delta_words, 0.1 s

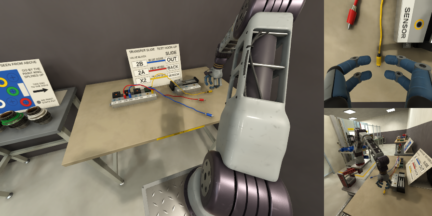R 366 472 684, 2 100 1, -32 0 95, 26, tips 18 -21 131, 18 21 131, -18 21 131, -18 -21 130. Base. Head -17 46. Camera 532, 0 72 70, 100 0 0

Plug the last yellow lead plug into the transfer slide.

R right 1 down 13 away 2 cw 1 tipleft 1 close 1t500500500i500500501m500500501 B500500500 E500500
